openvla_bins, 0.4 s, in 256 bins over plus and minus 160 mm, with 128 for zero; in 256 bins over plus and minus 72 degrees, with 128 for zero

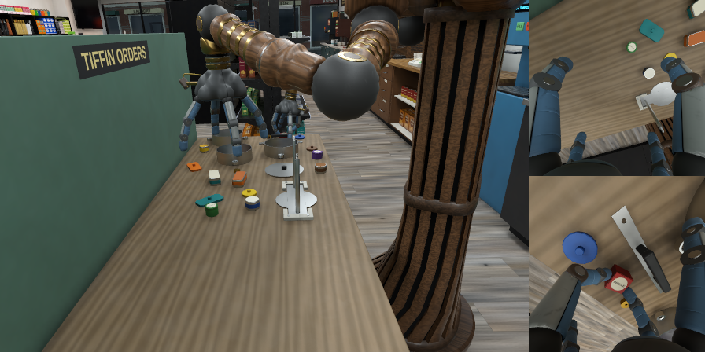R 105 -227 1881, -15 93 33, -98 -9 -18, 36, tips 0 -26 179, 137 0 165, 0 29 179, -137 0 165. L -104 -99 944, 5 92 38, -36 -34 87, 195, tips 0 110 179, 110 0 179, 0 -110 179, -110 0 179. Base. Camera 537, -5 -93 -38

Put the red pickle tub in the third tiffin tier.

126 89 112 128 128 128 28 128 128 128 128 128 128 128 128 128 128 128 128 128 128 128 128 128 128 255 128 128 128 128 128 128 128 128 128 128 128 128 128 128 128
